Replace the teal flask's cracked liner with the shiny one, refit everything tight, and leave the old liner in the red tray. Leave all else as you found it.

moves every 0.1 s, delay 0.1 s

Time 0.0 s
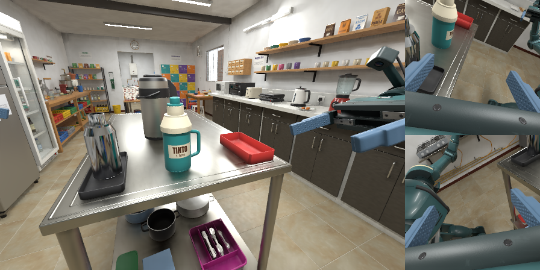C519 R545523311405528487491516598110e622567280 L406519322585531543548489413110e371556248 E489519

hold
R500498500 L500498500
R500494500e500494500 L500494500e500494500
R500488500e500488499 L500489500e500488499
R500483500e500482499 L500483500e500482499
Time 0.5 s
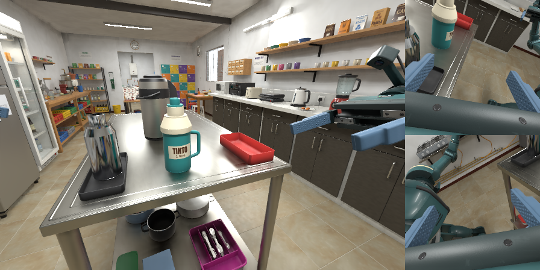C519 R545522311405528487491516598110e622568280 L406518322585531543548489413110e371556248 E489519

R500479500e500478500 L500478500e500478500
R500474500e500475502 L500473500e500475502
R500474500e500476503 L500475500e501477503
R500479500e500480502 L500479500e501481502
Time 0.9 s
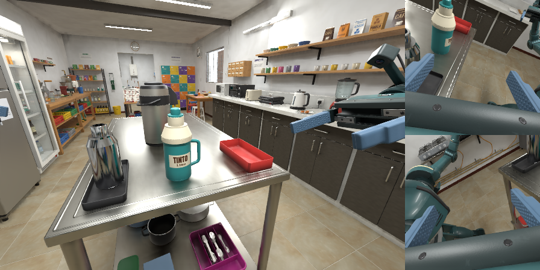C519 R545521311405528486491516598110e622568281 L406517322585531543548490413110e371556248 E489519

R500484500e500485500 L500484500e500484500
R500484500e500485500 L500484500e500484500
R500485500e500485500 L500485500e500485500
R500485500e500485500 L500485500e500486500
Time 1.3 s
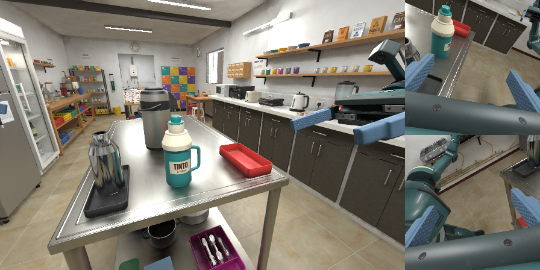C519 R545520311405528486491516598110e622566281 L406516322585531543548490413110e371555249 E489519

R500485500e500485500 L500486500e500486500
R500486500e500485499 L500486500e500485499
R500483500e500483500 L500483500e500482500
R500483500e500483500 L500483500e500483500
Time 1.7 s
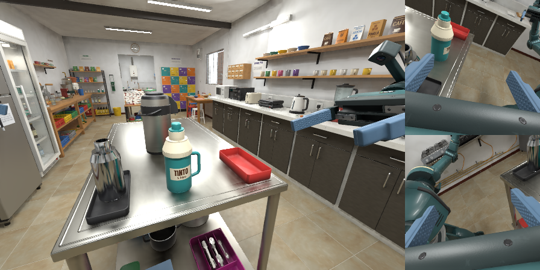C519 R545521311405528487491516598110e622567281 L406517322585531543548489413110e371556249 E489519

R500483500e500483500 L500483500e500484500
R500484500e500483500 L500484500e500483500
R500484500e500484500 L500484500e500484500
R500485500e500484500 L500484500e500484500
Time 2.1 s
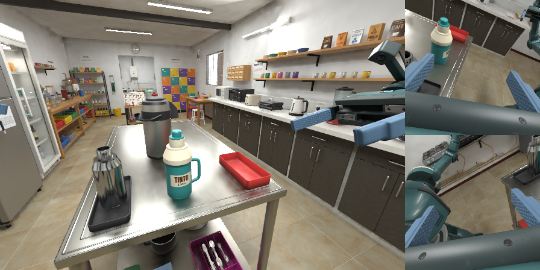C519 R545520311405528486491516598110e622567281 L406517322585531543548489413110e371555249 E489519

R500485500e500485500 L500485500e500485500
R500485500e499485500 L500485500e500485500
R500482500e500482500 L500482500e500482499
R500482500e500482499 L500482500e500482499
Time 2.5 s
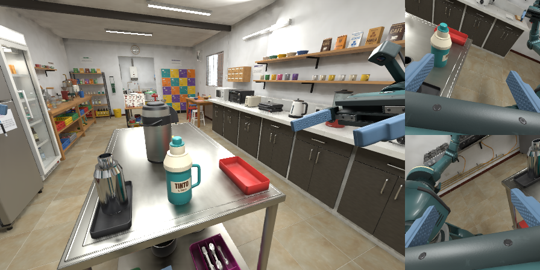C519 R545521311405528486491516598110e622567281 L406517322585531543548490413110e371556249 E489519

R500485500e500483498 L500485500e499483497
R500489500e501487497 L500489500e499486496
R500494500e500493499
Re500498500
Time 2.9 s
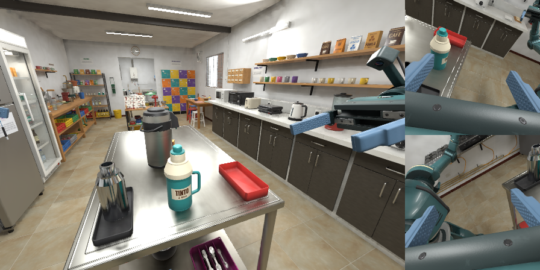C519 R545522311405528487491516598110e622568280 L406519322585531543548490413110e371556248 E489519

L500499500
hold
hold
hold
B502498501
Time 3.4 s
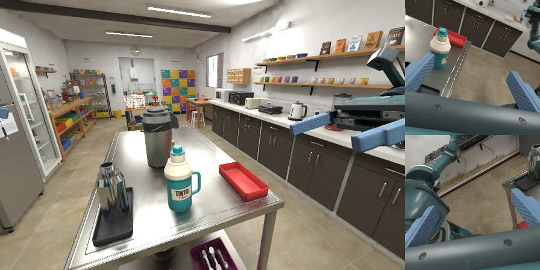C519 R545522311405528487491516598110e622567280 L406519322585531543548489413110e371555248 E489519

B506494503
B511488507
B517482510
B522477513
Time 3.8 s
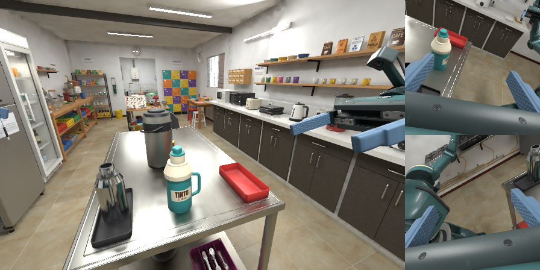C519 R545522311405528487491516598110e622567281 L406519322585531543548490413110e371556248 E489519

B526473515
B529469517
B531467518
B533466519
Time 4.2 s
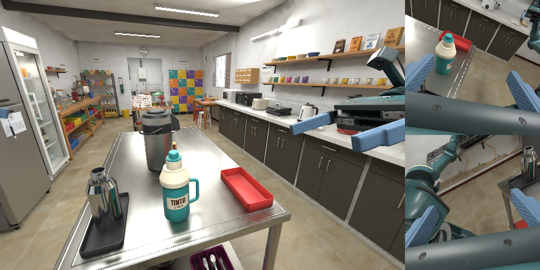C519 R545522311405528487491516598110e622567281 L406519322585531543548490413110e371556248 E489519

B534465520
B534465520
B532466519
R500500500 B530468517
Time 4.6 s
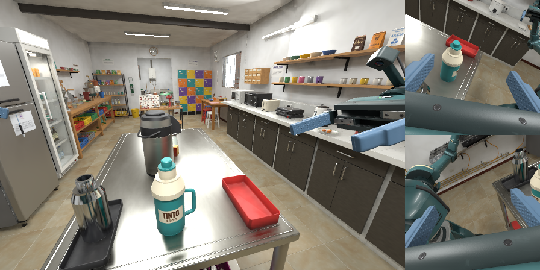C519 R545522311405528487491516598110e622567280 L406519322585531543548489413110e371555248 E489519

B527471516
B524475514
B520479512
B515484509
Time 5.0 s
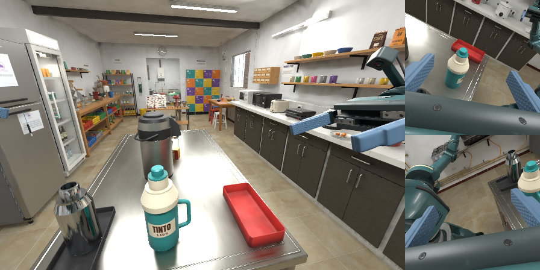C519 R545523311405528486491516598110e622567280 L406518322585531543548489413110e370555247 E489519

B509490506
hold
hold
hold
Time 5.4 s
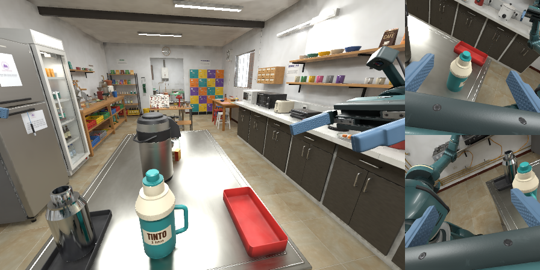C519 R545523311405527486491516598110e622567280 L406518322585531543548489413110e370555247 E489519

hold
hold
hold
hold
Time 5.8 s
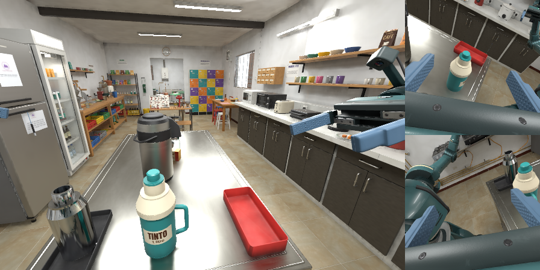C519 R545522311405528487491516598110e622567280 L406518322585531543548489413110e371555248 E489519

E501501
E508516
E521542
E535568
E540579
E534567
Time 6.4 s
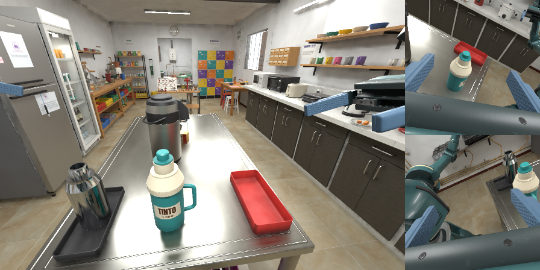C527 R550519308404528493498516599110e625564272 L413515329588531537542489410110e372552257 E493527

hold
hold
hold
hold
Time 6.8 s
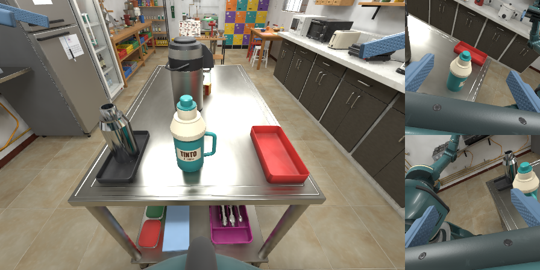C540 R559514303404528504509516598110e630559258 L426510339591531526531489405110e377547273 E500540

hold
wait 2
R498505503500500499460 L506503500499498501460
R495511508501500498460 L514506501498495503460
R490520515501499496460 L526512501497491506460
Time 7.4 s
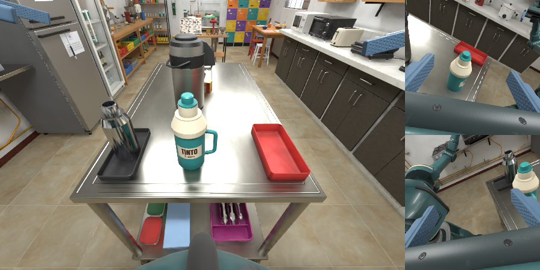C540 R559515303404528505510516598107e630559258 L427511340591531527532489406106e377547273 E500540

R486528521501498495460 L537517501495488508463
R483535526502498494461 L544521502494485509500
R482538529502499493500 L547521502494484510500
R482539529502499493500 L548522501494484510500
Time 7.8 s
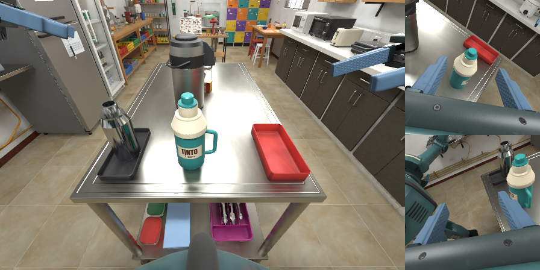C540 R553526311406535503508513599071e627562263 L441517340581543539549488413070e375547271 E500540

R482540529502499493500 L548522500494483510500
R481540530502499492500 L548523501493482511500
R481539530502499492500 L547523502492481511500
R482539530502499492500 L543525504492481512500
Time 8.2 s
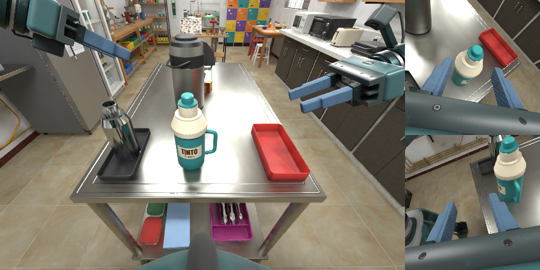C540 R545544324411545502507510599050e621567272 L462527341561559553570490430060e381543280 E500540

R482539530502499493500 L539526505493481512500
R482539530502499493500 L534525508494484509500
R481540529502499492500 L528524509496489506500
R480540529503499491500 L517520509497493504500
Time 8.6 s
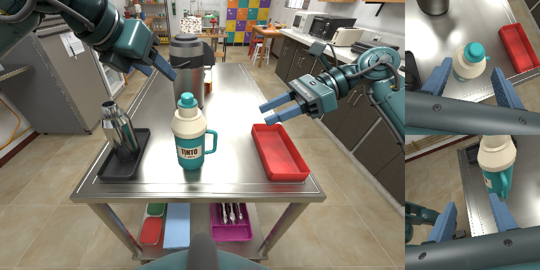C540 R537561337416555501505506600050e613571280 L479538343535573559587497452060e397535296 E500540

R480539528503499491500 L509514508498495503500
R480537525502499492500 L503507505
R480535522502499493500
R480532518502500494500 L500500500500500500500
